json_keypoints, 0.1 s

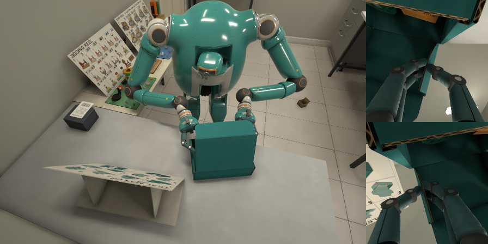R 480 -99 910, 95 26 -18, -23 96 18, 0, tips 0 -17 145, 12 -4 145, -12 -1 145. L 464 106 916, 97 -15 -17, 12 98 -18, 0, tips 0 7 145, 12 -7 147, -12 -7 146. Base. Camera 894 -148 1580, -64 -1 -77, 4 100 -4
{"right": {"points": [366.5, -129.8, 931.4, 482.7, -108.5, 908.0, 478.2, -89.3, 911.6], "thumb": [0.0, -17.5, 144.6], "index": [11.5, -3.6, 144.7], "middle": [-11.5, -1.1, 145.3]}, "left": {"points": [346.8, 123.8, 937.2, 464.8, 115.4, 914.6, 462.4, 95.9, 918.2], "thumb": [0.0, 7.4, 144.5], "index": [11.5, -6.5, 146.6], "middle": [-11.5, -7.5, 146.4]}, "base": [0.0, 0.0, 0.000]}

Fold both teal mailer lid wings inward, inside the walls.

{"right": {"points": [365.0, -125.8, 927.3, 480.9, -104.0, 903.0, 476.3, -84.8, 906.6], "thumb": [0.0, 0.6, 137.4], "index": [11.5, -20.3, 134.3], "middle": [-11.5, -10.6, 140.1]}, "left": {"points": [345.5, 124.4, 931.3, 463.3, 116.4, 907.4, 460.8, 96.3, 911.0], "thumb": [0.0, -11.1, 134.1], "index": [11.5, 9.6, 138.6], "middle": [-11.5, 8.1, 138.5]}, "base": [0.0, 0.2, 0.000]}
